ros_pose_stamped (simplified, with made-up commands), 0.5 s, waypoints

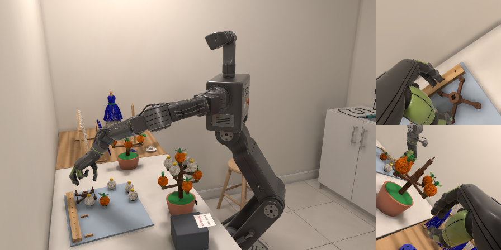R 554 -57 142, 27 56 -78, 18 77 61, 20, tips 15 29 124, 24 64 126, 7 65 125, -10 40 66, -22 39 60. L 545 492 92, 1 -1 -100, -76 -65 0, 56, tips 15 -11 124, 24 -83 126, 6 -82 125, -10 -40 66, -21 -39 60. Base. Camera -263 1544 721, 29 -91 -29, -95 -30 -1
right_pose: {position: {x: 0.5541, y: -0.0570, z: 0.1417}, orientation: {x: 0.128, y: 0.935, z: 0.313, w: 0.103}}
right_gripper: {position: 0.0202}
right_thumb: {thumb_x: 0.0148, thumb_y: 0.0291, thumb_z: 0.1243}
right_index: {index_x: 0.0237, index_y: 0.0640, index_z: 0.1258}
right_middle: {middle_x: 0.0067, middle_y: 0.0647, middle_z: 0.1252}
right_ring: {ring_x: -0.0099, ring_y: 0.0400, ring_z: 0.0657}
right_little: {little_x: -0.0216, little_y: 0.0392, little_z: 0.0597}
left_pose: {position: {x: 0.5446, y: 0.4924, z: 0.0918}, orientation: {x: 0.907, y: -0.421, z: 0.005, w: 0.001}}
left_gripper: {position: 0.0563}
left_thumb: {thumb_x: 0.0150, thumb_y: -0.0112, thumb_z: 0.1238}
left_index: {index_x: 0.0239, index_y: -0.0825, index_z: 0.1255}
left_middle: {middle_x: 0.0065, middle_y: -0.0825, middle_z: 0.1253}
left_ring: {ring_x: -0.0100, ring_y: -0.0401, ring_z: 0.0662}
left_little: {little_x: -0.0211, little_y: -0.0394, little_z: 0.0596}
base: {forward: 0.0000, left: 0.0000, turn_left: 0.000}

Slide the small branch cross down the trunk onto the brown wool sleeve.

right_pose: {position: {x: 0.5540, y: -0.0571, z: 0.1416}, orientation: {x: 0.128, y: 0.935, z: 0.314, w: 0.103}}
right_gripper: {position: 0.0200}
right_index: {index_x: 0.0237, index_y: 0.0635, index_z: 0.1254}
right_middle: {middle_x: 0.0068, middle_y: 0.0648, middle_z: 0.1252}
right_ring: {ring_x: -0.0099, ring_y: 0.0401, ring_z: 0.0652}
right_little: {little_x: -0.0213, little_y: 0.0392, little_z: 0.0597}
left_pose: {position: {x: 0.5457, y: 0.4980, z: 0.0874}, orientation: {x: 0.915, y: -0.404, z: 0.008, w: 0.003}}
left_gripper: {position: 0.0561}
left_thumb: {thumb_x: 0.0151, thumb_y: -0.0113, thumb_z: 0.1239}
left_index: {index_x: 0.0238, index_y: -0.0825, index_z: 0.1256}
left_middle: {middle_x: 0.0065, middle_y: -0.0828, middle_z: 0.1257}
left_ring: {ring_x: -0.0101, ring_y: -0.0404, ring_z: 0.0657}
left_little: {little_x: -0.0216, little_y: -0.0393, little_z: 0.0591}
